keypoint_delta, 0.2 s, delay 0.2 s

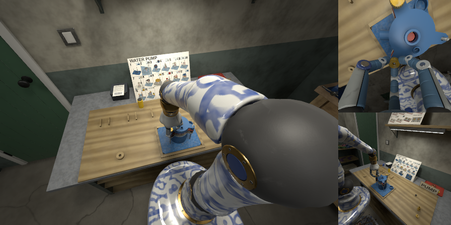R 7 535 341, 0 100 8, 73 5 -69, 19, tips 0 -19 147, 16 9 146, -13 7 146. Base. Camera 703, 0 77 64, 100 0 0

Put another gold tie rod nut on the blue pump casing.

R500499506487501486508500497t500498500i502501500m497502500 B500500500
